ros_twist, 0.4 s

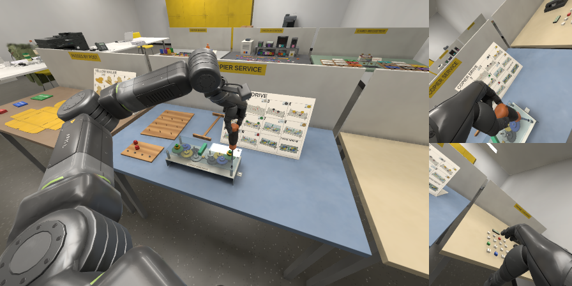R 405 -411 223, 42 2 -91, 91 5 42, 96, tips 15 -12 123, 21 106 124, 4 106 125, -13 107 122, -28 104 102. L 462 266 292, -1 0 -100, -99 15 1, 12, tips 15 -26 124, 15 -61 125, 7 -45 62, -11 -43 56, -22 -42 51. Base. Head 37 38. Camera 80 52 590, 60 47 -64, 60 -80 -3

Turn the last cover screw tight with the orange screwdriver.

right_twist: {linear: {x: 0.000, y: 0.000, z: 0.000}, angular: {x: 0.00, y: 0.00, z: 0.00}}
right_gripper: {position: 0.096}
right_thumb: {thumb_x: 0.000, thumb_y: 0.000, thumb_z: 0.000}
right_index: {index_x: 0.000, index_y: 0.000, index_z: 0.000}
right_middle: {middle_x: 0.000, middle_y: 0.000, middle_z: 0.000}
right_ring: {ring_x: 0.000, ring_y: 0.000, ring_z: 0.000}
right_little: {little_x: 0.000, little_y: 0.000, little_z: 0.000}
left_twist: {linear: {x: 0.001, y: -0.009, z: 0.000}, angular: {x: 0.00, y: -0.01, z: -1.95}}
left_gripper: {position: 0.000}
left_thumb: {thumb_x: 0.003, thumb_y: 0.002, thumb_z: 0.001}
left_index: {index_x: 0.000, index_y: 0.000, index_z: 0.000}
left_middle: {middle_x: 0.000, middle_y: 0.000, middle_z: 0.000}
left_ring: {ring_x: 0.000, ring_y: 0.000, ring_z: 0.000}
left_little: {little_x: 0.000, little_y: 0.000, little_z: 0.000}
cmd_vel: {linear: {x: 0.000, y: 0.000}, angular: {z: 0.000}}
head: {pan: 0.00, tilt: 0.00}
